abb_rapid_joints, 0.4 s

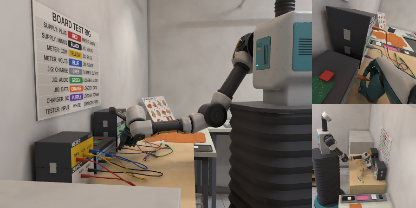R joints 29 -5 58 -51 -82 124, 560 -316 903, 40 -18 -90, -31 -95 4, 2, tips 18 34 106, 18 57 108, 6 44 63, -10 43 57, -22 42 52. Torso joints 449. Base. Camera 604 843 1198, -18 -98 -8, -98 18 -1
MoveAbsJ [28.8,-5.3,58.5,-51.0,-82.4,123.8], vmax, fine, tool0;
g_MoveTo 1.8;
Set_thumb [17.8,33.9,106.3];
Set_index [18.4,57.1,108.2];
Set_middle [6.5,44.4,63.5];
Set_ring [-9.9,42.7,56.6];
Set_little [-22.1,41.6,51.8];
Set_torso [449.2];
Set_base [0.0,0.0,0.0];

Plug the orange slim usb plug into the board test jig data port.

MoveAbsJ [29.5,-5.1,57.3,-50.9,-82.1,124.2], vmax, fine, tool0;
g_MoveTo 0.0;
Set_thumb [19.8,45.9,100.3];
Set_index [21.4,44.1,100.2];
Set_middle [6.5,44.6,62.8];
Set_ring [-9.9,43.0,55.9];
Set_little [-22.1,41.6,50.7];
